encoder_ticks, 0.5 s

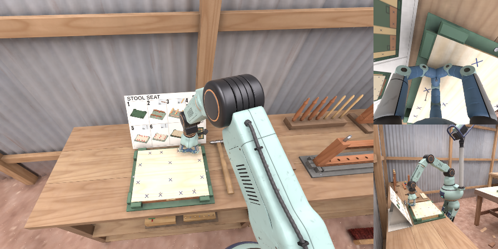R joints -15 52 90 -2 34 -153, 524 149 819, 0 0 -100, -98 18 0, 0, tips 0 -5 130, 5 3 130, -5 3 130. Torso joints 313. Base. Head -5 48. Camera 47 203 1564, 67 -6 -74, -9 -100 0
1873,2637,3070,2023,2434,310,0,0,-5,130,5,3,130,-5,3,130,313,0,0,2048,1992,2595

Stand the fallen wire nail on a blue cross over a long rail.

1874,2637,3070,2025,2436,308,15,0,9,117,-16,-9,108,16,-10,108,313,0,0,2048,1992,2595
